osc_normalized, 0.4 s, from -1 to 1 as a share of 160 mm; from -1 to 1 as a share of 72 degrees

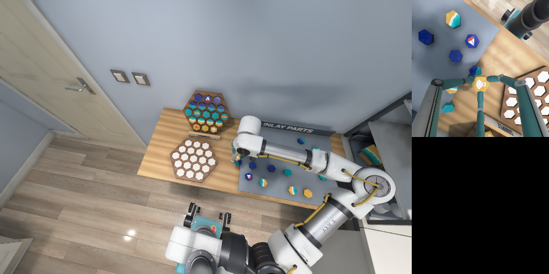R 469 -68 88, 0 -1 -100, -16 99 -1, 35, tips 0 -23 199, 21 12 199, -21 12 199. Base. Camera 132 10 878, 46 13 -88, 26 -97 0

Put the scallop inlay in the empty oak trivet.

[-0.424, 0.550, -0.045, -0.003, 0.003, 0.386, 0.77, 0.000, 0.000, 0.000, 0.000, 0.000, 0.000, 0.000, 0.000, 0.000, 0.000, 0.000, 0.000]
